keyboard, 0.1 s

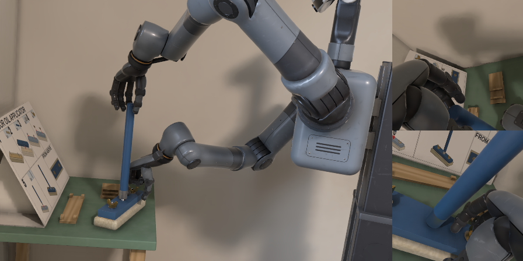R -125 462 1305, -3 100 0, -87 -3 50, 22, tips 17 20 123, 26 73 125, 6 44 75, -13 40 67. L -160 202 1277, 3 100 -1, 61 -2 -80, 32, tips 17 -22 123, 26 -71 125, 6 -71 125, -15 -71 121. Base. Camera 527, 2 19 98, 99 -11 0

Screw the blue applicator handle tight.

L> d1 s1 q8
